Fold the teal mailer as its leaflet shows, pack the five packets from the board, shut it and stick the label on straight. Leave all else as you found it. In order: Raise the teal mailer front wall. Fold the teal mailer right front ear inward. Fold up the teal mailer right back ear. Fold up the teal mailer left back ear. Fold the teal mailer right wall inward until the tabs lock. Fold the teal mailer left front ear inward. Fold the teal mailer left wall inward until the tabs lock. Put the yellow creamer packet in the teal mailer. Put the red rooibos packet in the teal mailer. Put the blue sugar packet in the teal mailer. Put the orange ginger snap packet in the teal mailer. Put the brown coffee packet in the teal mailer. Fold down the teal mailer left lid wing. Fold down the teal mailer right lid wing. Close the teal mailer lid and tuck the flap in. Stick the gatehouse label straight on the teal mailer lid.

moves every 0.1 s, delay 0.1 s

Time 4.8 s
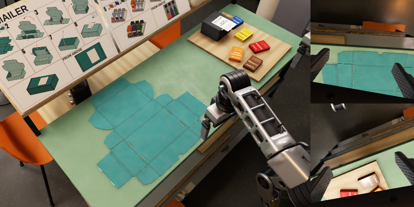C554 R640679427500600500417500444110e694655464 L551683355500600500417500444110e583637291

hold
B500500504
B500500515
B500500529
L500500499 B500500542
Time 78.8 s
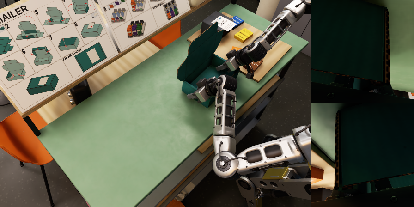C554 R577728466455580540433500426030e653652482 L540728424454579541433499426030e560704333

R500475501 L503481497497500497500
R501461501 L504467496496500495500
R504455504e514472502 L504459494495501493500
R514466516499500498500e524477507 L502459488494504492500
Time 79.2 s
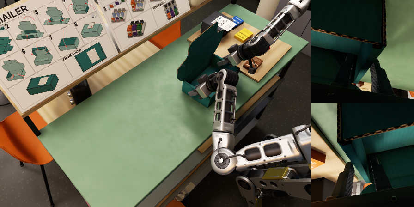C554 R577718466454579540433499426030e656647483 L541720423457582538433499425030e558701336

R526484530497500496500e537490514 L499463481493508491500
R532497539496501496500e544498517 L496470477493511491500e486473489
R534502540496501496500e544502514 L495477476494513491500e486469479
R535503539496501495500e543503511 L494482477495512492500e490472478
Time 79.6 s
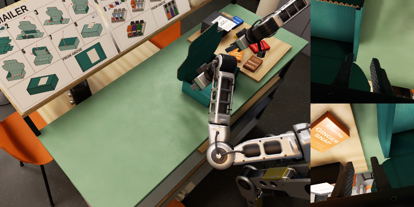C554 R587709478458583538433500426030e671641488 L541703416472590533425502433030e552691336

R535503539495501495500e542505508 L496486482496509494500e493477483
R534503540495501495500e540506505 L498492490498505496500e496486490
R534503540496501495500e538507503
R534502540497501495500e534506501 L499500499
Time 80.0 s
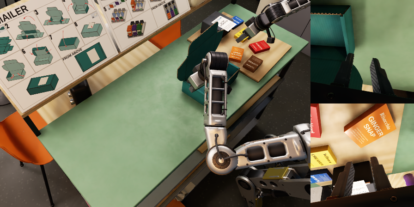C554 R602710495465588532432499427030e690643492 L539697408486594531417506444030e549681328

R534503540496501495500e530505499
R530503535496501496500
R524501528498500496500
R515501517499500497500
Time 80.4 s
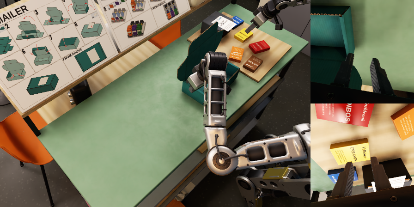C554 R617711512471592527431499428030e703646492 L539697408486594531417506444030e549681328

hold
hold
hold
hold
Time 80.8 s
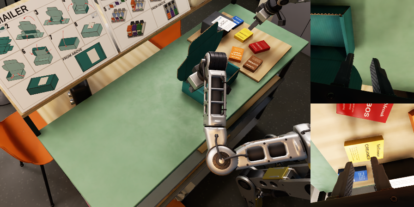C554 R621711516473593526431500428030e706647492 L539697408486594531417506444030e549681328

hold
hold
R501499500 L501500500
hold
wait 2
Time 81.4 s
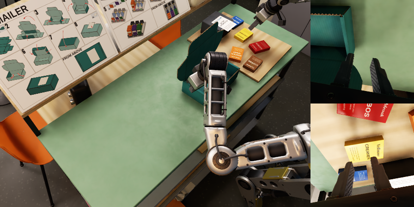C554 R621711516473593526431500428030e706647492 L539697408486594531417506444030e549681328

R496510500500503500540
R492520501500505500540
R489527504500505500540 L500500500
R490529506500504500534
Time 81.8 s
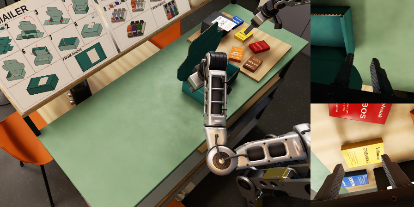C554 R618717517474593527428500431075e703648492 L539697408486594531417506444030e549681328

R492526506
R494519505e490503501
R497510503
R499503501
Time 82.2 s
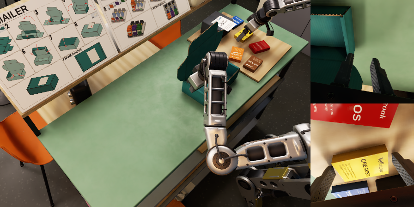C554 R615727519475593528426500433100e696651493 L539697408486594531417506444030e549681328

hold
hold
R500500500500500500476
hold
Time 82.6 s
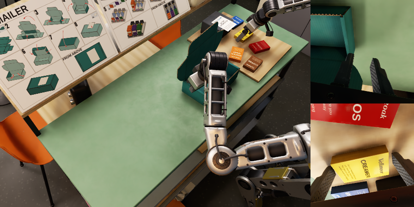C554 R615727519475593528426500433099e696651493 L539697408486594531417506444030e549681328

hold
hold
R500497500
R500485500
R499473498500500500490
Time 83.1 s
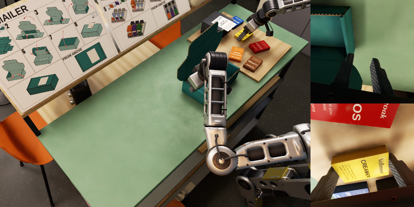C554 R615727519475593528426500433083e696651493 L539697408486594531417506444030e549681328

R494467487
R488467475500499500500
R483477464e488486498
R479488457500499500500e481487498
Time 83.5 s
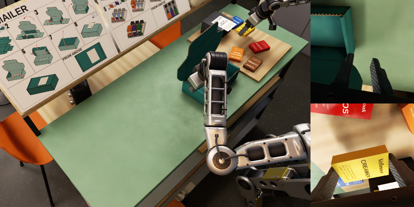C554 R613714514475593528426500432083e696646493 L539697408486594531417506444030e549681328

R478493454500498500500e476489497
R477493453499498500500e473490496
R476493454499498500500e469489494
R475494455
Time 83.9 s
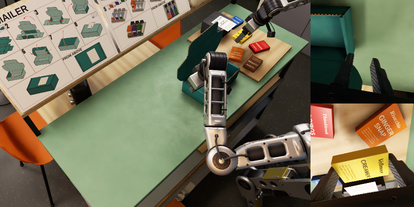C554 R603709494474593527428500431083e686641491 L539697408486594531417506444030e549681328

R473495457500499500500
R470497458500498500500
R467498460e459495484
R465500462500498501500e458496480
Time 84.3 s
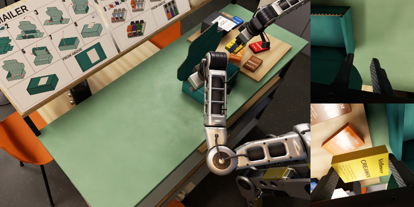C554 R591707475474593527429500429083e669638487 L539697408486594531417506444030e549681328

R464500463e459499478
R463501464e459504476
R462501465500498500500e461505473
R462501465e463506470
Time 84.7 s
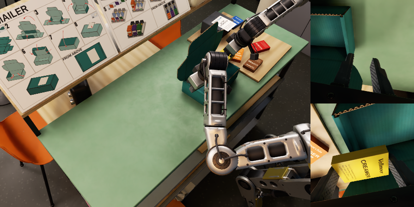C554 R575707458473593526430500428083e651637477 L539697408486594531417506444030e549681328

R462501465500498501500e465507468
R464504466e468510467
R469514475e474517472
R476527485500499500500e480522478
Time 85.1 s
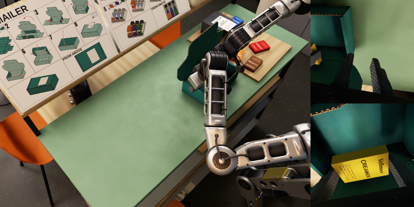C554 R558708442473593525432500426083e635641463 L539697408486594531417506444030e549681328

R484536497e487524487
R491539504e493523494
R497534505
R499524503
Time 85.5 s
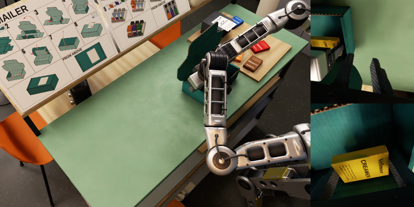C554 R550723439473593525433500426083e628651455 L539697408486594531417506444030e549681328

R500512502
R500504501
hold
hold
